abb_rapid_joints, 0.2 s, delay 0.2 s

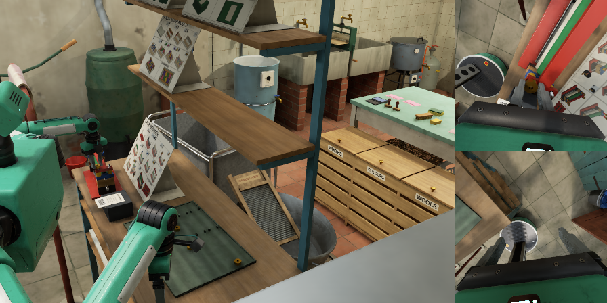R joints 72 53 -53 116 -90 115 -120, 506 -278 1185, 0 0 -100, 0 -100 0, 110. L joints 99 140 -101 115 81 -88 108, 115 691 1030, 0 0 -100, 74 67 0, 26. Torso joints 743. Base. Camera 621 -1097 1957, 5 90 -44, 100 -5 0
T_ROB_R: MoveAbsJ [72.4,52.7,-53.1,115.7,-90.0,115.0,-120.4], vmax, fine, tool0;
T_ROB_R: g_MoveTo 110.0;
T_ROB_L: MoveAbsJ [99.0,139.7,-101.1,115.3,81.5,-88.0,108.3], vmax, fine, tool0;
T_ROB_L: g_MoveTo 25.7;
Set_torso [743.4];
Set_base [0.0,0.0,0.0];

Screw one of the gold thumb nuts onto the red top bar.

T_ROB_R: MoveAbsJ [72.6,52.6,-53.0,115.7,-89.8,115.2,-120.3], vmax, fine, tool0;
T_ROB_L: MoveAbsJ [95.8,139.3,-101.0,115.2,83.1,-85.4,60.3], vmax, fine, tool0;
T_ROB_L: g_MoveTo 0.0;
Set_torso [742.5];
Set_base [0.0,-0.1,0.0];
